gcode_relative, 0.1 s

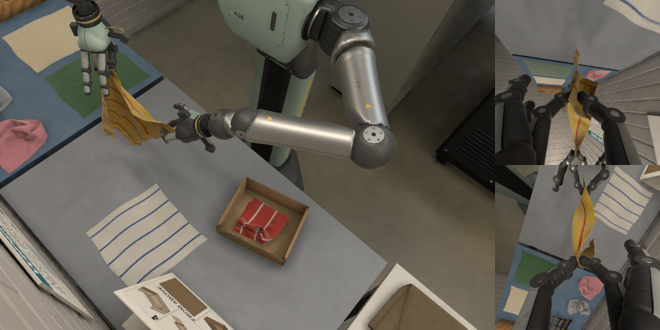R 502 -188 397, -1 15 -99, 91 41 5, 0, tips 0 -6 145, 23 78 145, 0 9 148, -23 87 141. L 475 -32 246, 16 -75 -64, 98 16 6, 0, tips 0 8 146, 23 -77 145, 0 -9 148, -23 -77 145. Base. Camera 903 499 1202, -44 -26 -86, -62 78 8

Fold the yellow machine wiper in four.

T1 G91 G1 X0.4 Y0.0 Z-4.2 A1.1 B0.3 C-2.0 S0.0
T2 G91 G1 X1.7 Y6.7 Z3.7 A3.0 B0.4 C-0.4 S0.0
